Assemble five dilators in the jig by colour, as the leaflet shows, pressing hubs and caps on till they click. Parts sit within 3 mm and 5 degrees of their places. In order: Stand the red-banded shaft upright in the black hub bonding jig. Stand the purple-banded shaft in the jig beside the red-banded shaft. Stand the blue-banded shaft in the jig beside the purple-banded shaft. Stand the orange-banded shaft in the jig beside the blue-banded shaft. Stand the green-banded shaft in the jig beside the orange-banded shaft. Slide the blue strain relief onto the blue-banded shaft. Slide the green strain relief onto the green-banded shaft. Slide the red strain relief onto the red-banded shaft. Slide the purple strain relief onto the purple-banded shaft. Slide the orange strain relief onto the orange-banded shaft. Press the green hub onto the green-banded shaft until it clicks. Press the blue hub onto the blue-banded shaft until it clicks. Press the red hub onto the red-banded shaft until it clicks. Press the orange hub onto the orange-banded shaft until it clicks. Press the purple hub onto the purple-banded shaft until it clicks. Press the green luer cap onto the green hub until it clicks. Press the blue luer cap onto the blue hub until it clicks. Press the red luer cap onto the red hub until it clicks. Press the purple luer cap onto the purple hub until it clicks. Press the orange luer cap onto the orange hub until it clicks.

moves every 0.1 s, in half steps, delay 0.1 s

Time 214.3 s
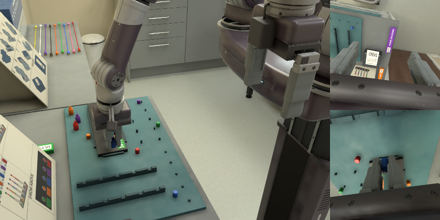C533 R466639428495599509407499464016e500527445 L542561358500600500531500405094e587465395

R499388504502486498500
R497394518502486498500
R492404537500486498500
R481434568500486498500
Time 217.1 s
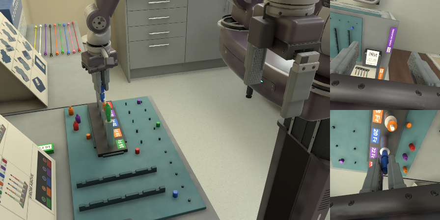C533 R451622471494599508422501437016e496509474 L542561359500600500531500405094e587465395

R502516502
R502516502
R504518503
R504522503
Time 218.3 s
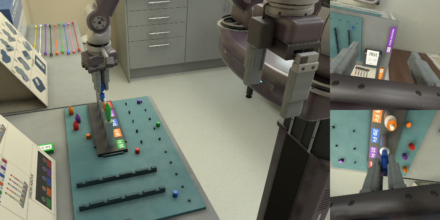C533 R451621471493599508422500437016e496508474 L542561359500600500531500405094e587466395

hold
hold
hold
hold
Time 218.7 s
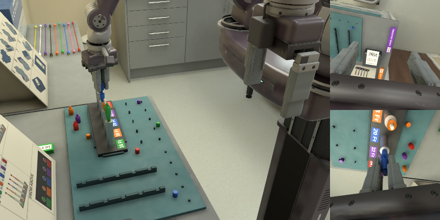C533 R451621471493599508422500437016e497508474 L542561359500600500531500405094e587465395

hold
hold
hold
R504512501
R504524501
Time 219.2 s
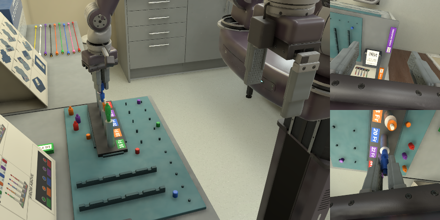C533 R452621471493599508422500437016e497508474 L542561359500600500531500405094e587465395

R504518501
hold
hold
hold
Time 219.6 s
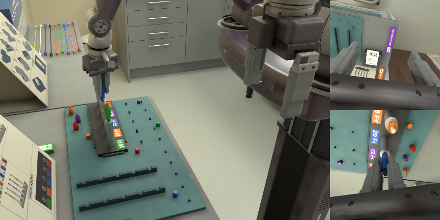C533 R452625471493599508422500437016e496510473 L542561359500600500531500405094e587465395

R502498500500500500515
hold
R502498500
hold
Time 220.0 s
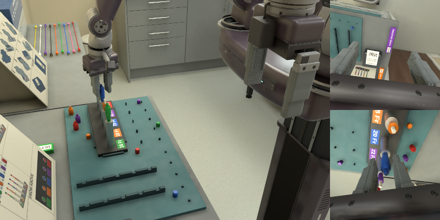C533 R452625471493599508422500437031e496510473 L543561359500600500531500405094e587465395

R500480500498500498500
R498448500498498498500
R482434497496494497500
R457442493497492495500
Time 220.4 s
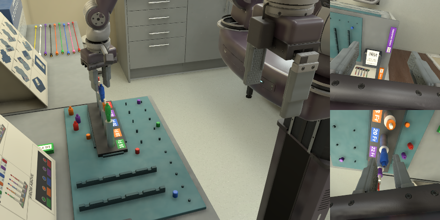C533 R451618471494600507423500436031e497507474 L542561359500600500531500405094e587465395

R437478490495490495500
R433532489495490495500
R443570491497492495500
R455588493496492497500
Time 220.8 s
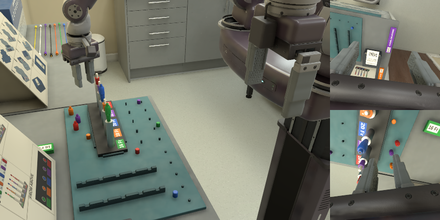C533 R438618468498600504428501431031e492511474 L543561359500600500531500405094e587465395

R466594495496492499500
R470594495496494499500
R476586496496494499500
R486576498
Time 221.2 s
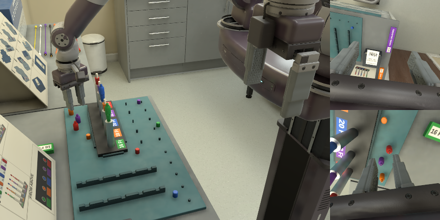C533 R430638467501600501431501427031e483532474 L542561359500600500531500405094e587465395

R494552499498498502500
R498524500
hold
hold
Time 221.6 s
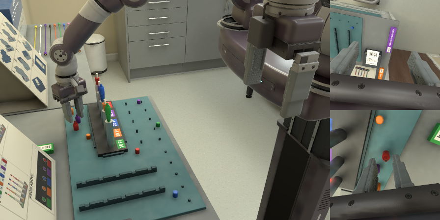C533 R428647467501600500433501426031e481545474 L542561359500600500531500405094e587465395

hold
R502518500
R500538498
R500544498
